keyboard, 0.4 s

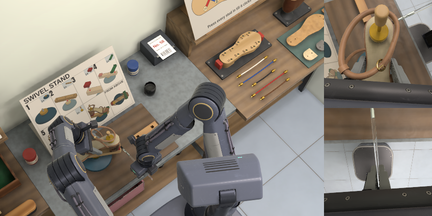R 6 1647 621, 1 100 -1, 74 0 67, 4. L -183 1664 734, 49 87 10, 20 0 -98, 51. Base. Camera 2590, 4 88 48, 100 -4 0

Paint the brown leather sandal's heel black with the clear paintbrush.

R> a5 r2 w44 q24 x4 L> x17
